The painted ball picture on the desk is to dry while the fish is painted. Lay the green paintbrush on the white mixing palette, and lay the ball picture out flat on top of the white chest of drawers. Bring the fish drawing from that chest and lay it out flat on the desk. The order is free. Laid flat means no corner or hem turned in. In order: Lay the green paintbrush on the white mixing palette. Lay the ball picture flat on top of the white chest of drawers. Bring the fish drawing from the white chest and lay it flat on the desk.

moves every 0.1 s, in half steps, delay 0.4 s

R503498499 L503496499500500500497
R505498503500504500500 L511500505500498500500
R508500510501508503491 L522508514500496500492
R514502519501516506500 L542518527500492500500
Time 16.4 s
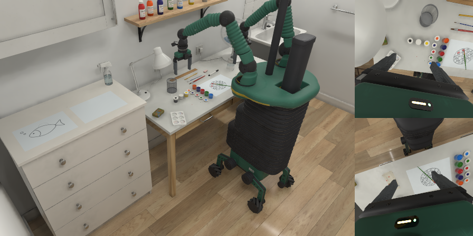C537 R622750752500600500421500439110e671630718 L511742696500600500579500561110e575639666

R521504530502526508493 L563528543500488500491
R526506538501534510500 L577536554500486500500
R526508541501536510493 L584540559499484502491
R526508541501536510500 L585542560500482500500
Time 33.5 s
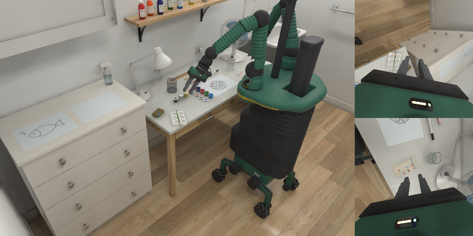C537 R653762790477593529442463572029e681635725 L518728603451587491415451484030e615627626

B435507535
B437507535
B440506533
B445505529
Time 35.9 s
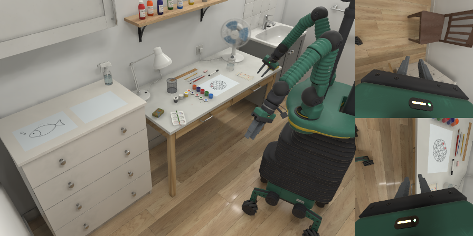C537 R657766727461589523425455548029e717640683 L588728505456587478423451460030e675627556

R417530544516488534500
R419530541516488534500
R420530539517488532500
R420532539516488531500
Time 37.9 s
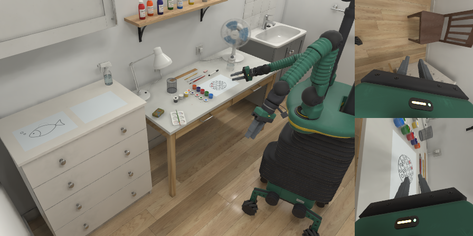C537 R610786751413542527460409513029e739725719 L588727506456587477423450460030e675627556

R487516513e474506500
R477530521e468532494
R470538524e465552487
R476540523e469552485
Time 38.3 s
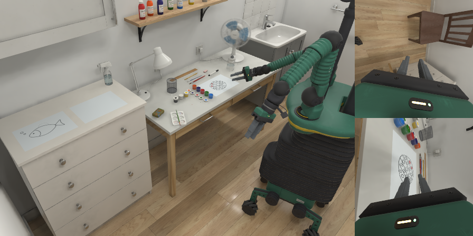C537 R610786751413542527460409513029e737720720 L588728506456587477423450460030e675628556

R485538516501500498500e474548485
R493532507e485540486
R499526502
R501518498
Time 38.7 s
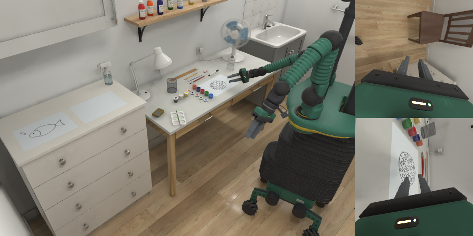C537 R604793756413542527460409513029e730725719 L588728506456587477423450460030e675627556

R504512498
R513504487
R525504473
R536504459
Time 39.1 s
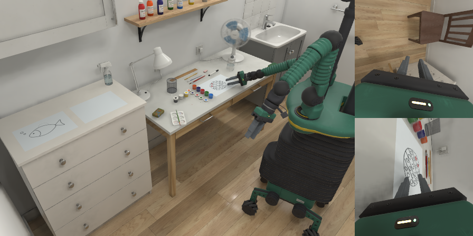C537 R603801758414542527459409512029e727734716 L588728506456587477423450460030e675627556

R545504448498500499503
R550504444498500499503
R551506443
R551506443
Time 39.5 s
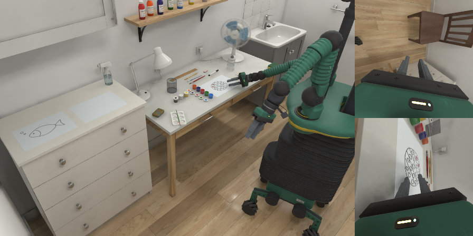C537 R606801754413542528460409512028e730735716 L588728505456587477423451460030e675627556

R550506444
R541506455
R529504466
R516496482
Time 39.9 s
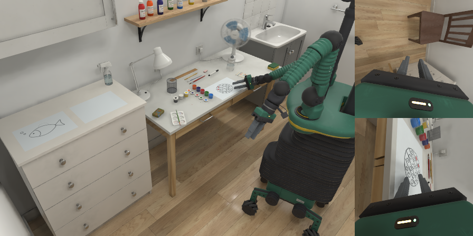C537 R616801743413541528461409512030e740733717 L588728505456587477423450460030e675627556

R508488488
R505478482
R508476469
R510484452
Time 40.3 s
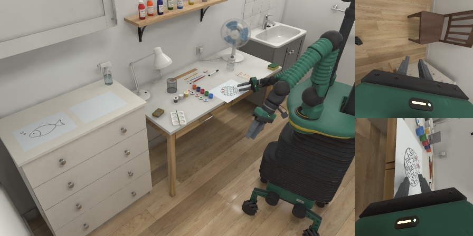C537 R623801735413541528460409512031e748732716 L588728505456587477423450460030e675627556

R513492439
R514498438
R513502442500500504500
R514512456497500512500
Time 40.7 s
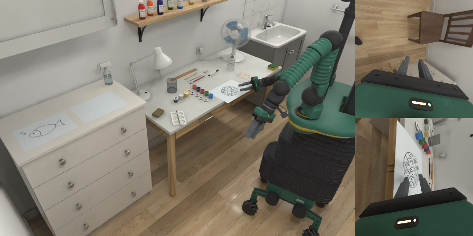C537 R624798731414542527460409513031e749727717 L588728506456587477423450460030e675627556

R513522473497502519500
R513530487495502526500
R513532491496502528500
R510526495497502524500
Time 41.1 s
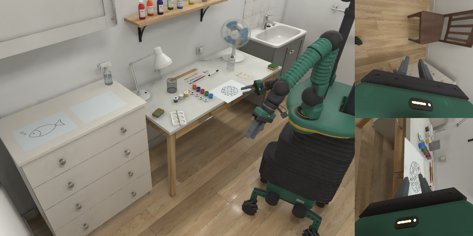C537 R627798718413541527462409513031e751729716 L588728506456587477423451460030e675627556

R508518495497502515500e523580405
R504510498e509542446
Re502514482
hold
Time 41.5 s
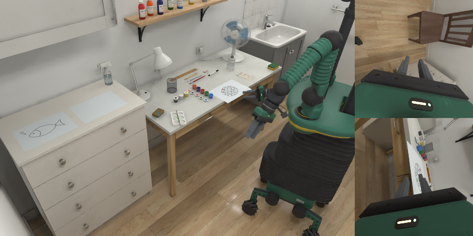C537 R629805716407525528479404517031e762751700 L588728506456587477423450460030e675627556

hold
hold
R500496500
R494496501
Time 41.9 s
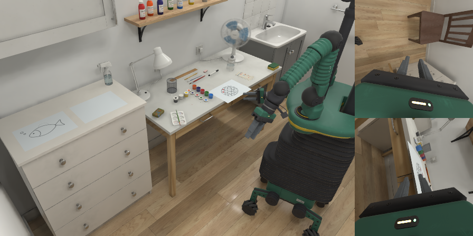C537 R630807715406521528483403518031e765761687 L588728505456587477423451460030e675627556

R489496502
R482496505
R475494510499500502500
R470494509
R470494509
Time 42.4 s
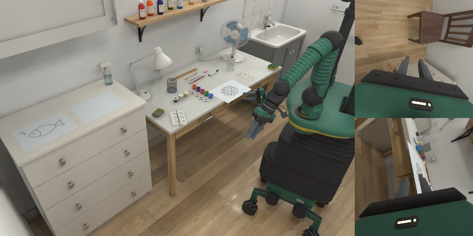C537 R629807716406521528483403518031e765761688 L588728506456587477423450460030e675627556

R470494509
R472494510
R478494508
R487496506
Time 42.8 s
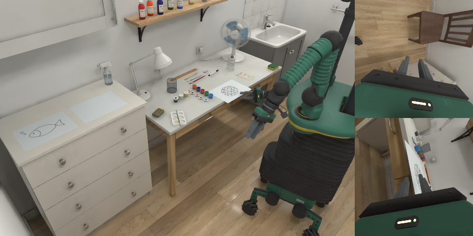C537 R624806717406521528484403518031e760762690 L588728506456587477423450460030e675628556

R494496501
hold
R501496498
R501496498502500501469
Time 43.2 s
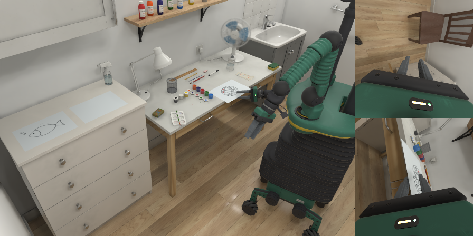C537 R618806719406521528484403518031e754762693 L588728506456587477423450460030e675627556

hold
R503498499500500500500
hold
hold
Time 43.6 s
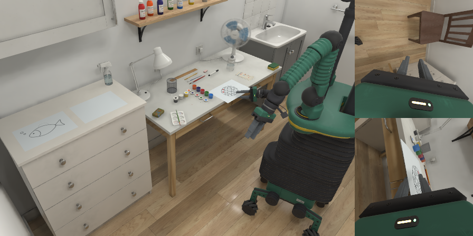C537 R617806720406521528484403518031e753762694 L588728506456587477423450460030e675628556

R500496500
hold
hold
hold
hold
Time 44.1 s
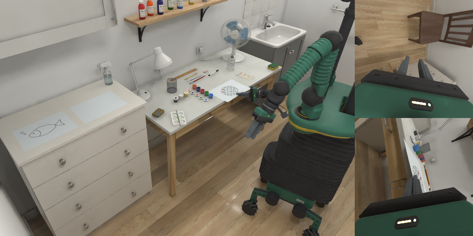C537 R617806720406521528484403518002e753762693 L588728506456587477423450460030e675628556

hold
R503498499
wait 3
R500484500
R500466500
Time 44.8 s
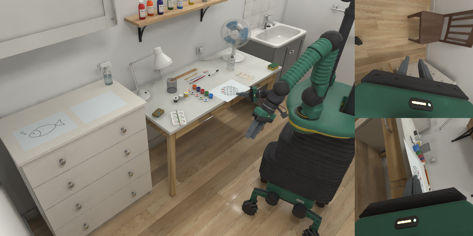C537 R617806720406521528484403518002e753762693 L588728506456587477423450460030e675627556

R501442498
R503424499
R501410498498500499500
R502402497497500498500
R503398495492500495500
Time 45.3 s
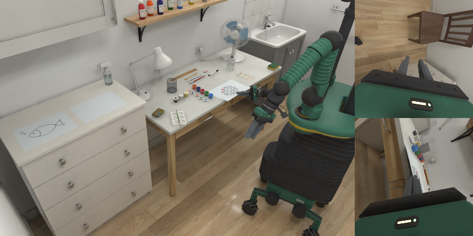C537 R617804720406521528484403518002e753759696 L588728506456587477423450460030e675627556

R504394493489500491500
R505392492489500488500
R508390488486500489500
R510390485486504489500
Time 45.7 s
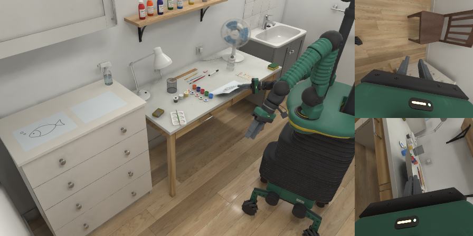C537 R618785720407523528483403519002e754742709 L588728506456587477423450460030e675627556

R513392480485510490500
R515392476487514491500
R518392476487516491500
R518394476487516491500
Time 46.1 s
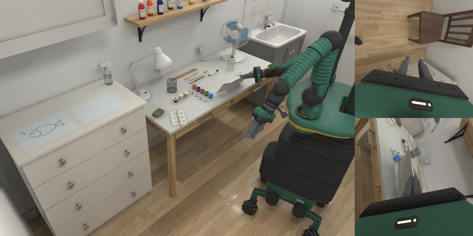C537 R619763718409532526475407528002e751712719 L588728506456587477423450460030e675627556

R518394476485516493500
R519392474485516493500e507368414
R520390472485518493500e512372393
R519390474485518493500e515380374
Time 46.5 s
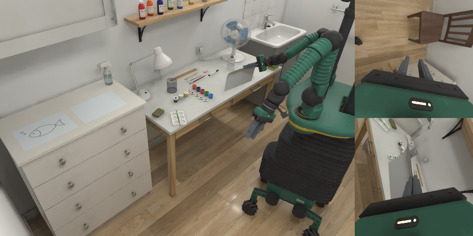C537 R621744714413541529471412538002e748681716 L588728506456587477423450460030e675627556

R517392473485516493500e515402369
R515396474485514493500e519442403
R513402475487514494500
R512424484489510495500
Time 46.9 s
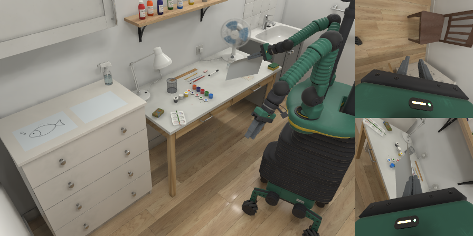C537 R626720708421550536472419552002e750652698 L588728506456587477423450460030e675628556

R510448492492506497500
R506470499
R502486501499502502500
R501492503
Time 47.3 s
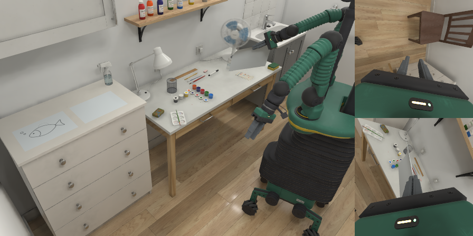C537 R629701703428558539473426561002e754639678 L588728505456587477423451460030e675627556

hold
hold
hold
hold
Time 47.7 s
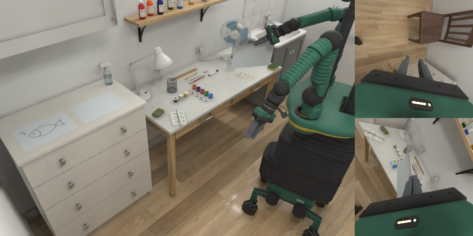C537 R631693701431561539474429566002e755640680 L588728506456587477423450460030e675627556

hold
hold
hold
hold
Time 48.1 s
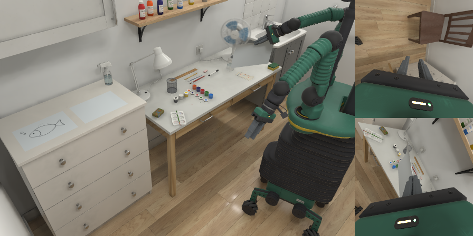C537 R631693701431561539474429566002e755640680 L588728505456587477423451460030e675627556

hold
hold
hold
hold
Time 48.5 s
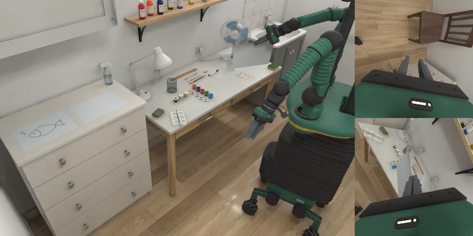C537 R631693701431561539474429566002e755640680 L588728505456587477423451460030e675627556

hold
B502502501
B506506503
B510512506
B515517508
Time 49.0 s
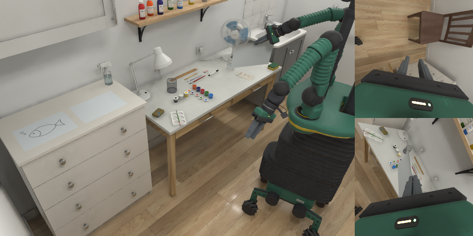C537 R631693701431561539474429566002e755640680 L588728505456587477423451460030e675627556

B520522510
B523526512
B527530514
B531534516
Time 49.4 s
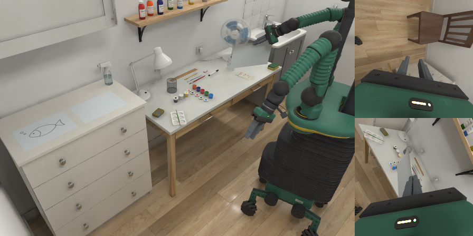C537 R627692700430561538474429566002e751640679 L587727504456587477423450460030e672627554

B534538518
B537541520
B540544521
B542547522
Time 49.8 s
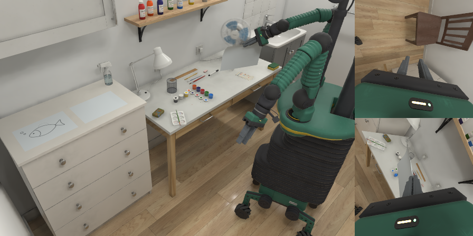C537 R608692692429561536471429564002e732640676 L575727494457587475425450457030e658627548

B544549523
B545551524
B546552525
B547553525
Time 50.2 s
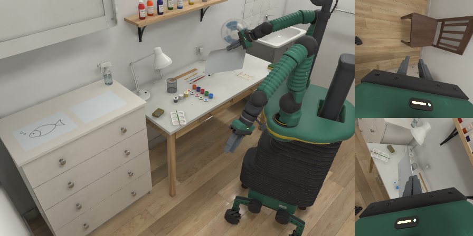C537 R579693679427561531468429563002e704640670 L557727479458587473428450452030e638627538

B547553525
B547552524
B546551524
B545550524
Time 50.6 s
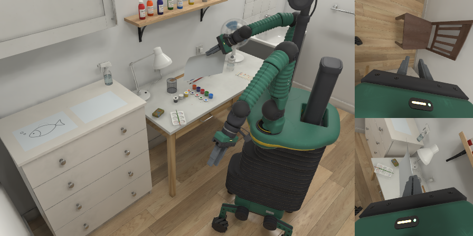C537 R543693659425561526463429560002e669640660 L537727459461587470431450447030e613627523

B543549523
B541547522
B539544521
B537540519
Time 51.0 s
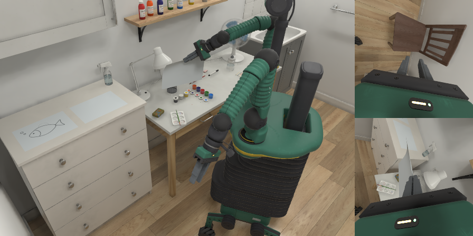C537 R509693636423561520458429557002e634640647 L518728436463587467436451442030e589627507

B533537517
B530533516
B527529514
B522524512
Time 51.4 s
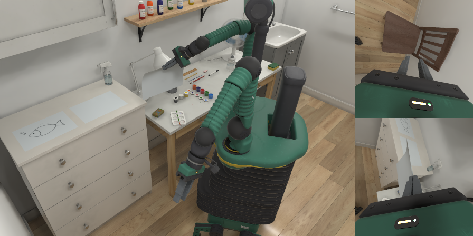C537 R482693616422561515455429554002e604640633 L504728417465587465439451438030e568627490

B518520509
B514515507
B510511505
B505506503
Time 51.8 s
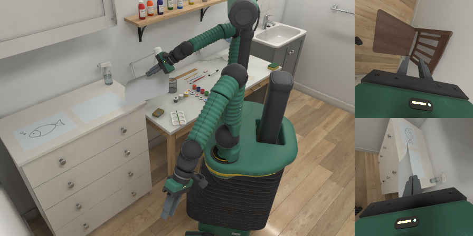C537 R459693595422561511452429551002e583640622 L492728398468587463443451434030e554627477

B504502501
B513501500
B527503500
B539505500
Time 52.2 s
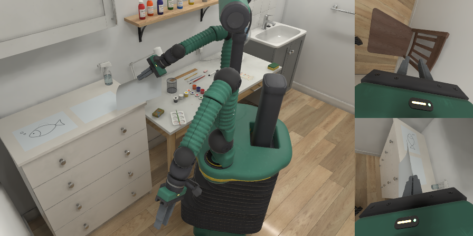C537 R449693587421561509451429550002e573640616 L487728390468587462444451433030e548627471

B549507500
B555508500
B557508500
B555508500
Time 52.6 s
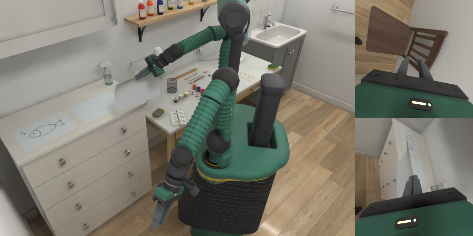C537 R445691587421560509451429551002e566640616 L483727390467587462445450433030e541627471

B549507500
B539505500
B528503500
B514502500
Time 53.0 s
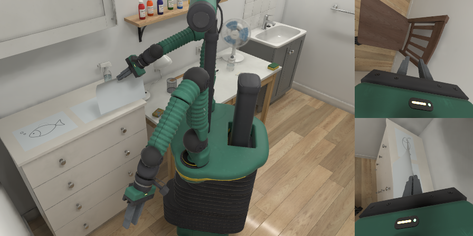C537 R419693587421561509451429550002e542640616 L457728391468587462445451433030e517627471

hold
hold
hold
hold
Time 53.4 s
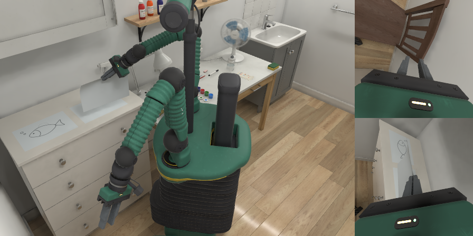C537 R400693588422561509450429550002e524640617 L438728391469587462444451433030e499627471

hold
hold
hold
hold
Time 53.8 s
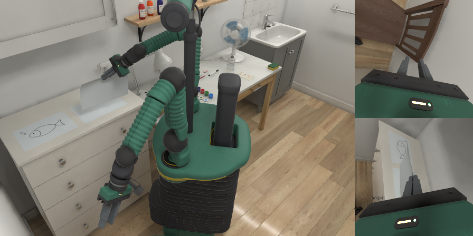C537 R401692588421561509451429550002e523640617 L439727391468587462445450433030e499627471

hold
hold
hold
hold
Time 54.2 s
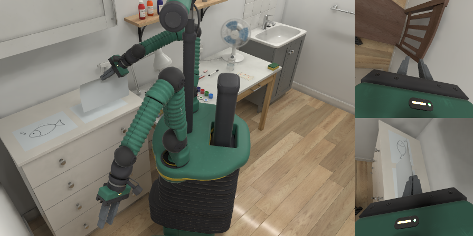C537 R400693588421561509451429550002e523640617 L438728391468587462445451433030e498627471

hold
hold
hold
hold
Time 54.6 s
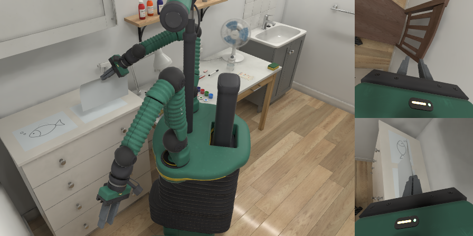C537 R400693588421561509451429550002e523640617 L438728391468587462445451433030e498627471

hold
hold
hold
L492498512499504502500e497500508
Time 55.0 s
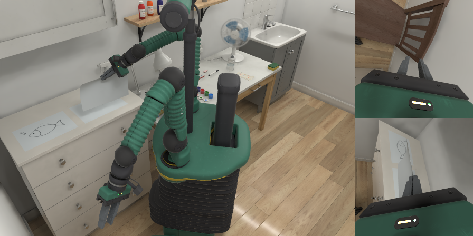C537 R400693588421561509451429550002e523640617 L438728391468587462445451433030e498627471

L480500528500508504500
L464500548500514507500
L447502571499520509500
L438502581498524511500
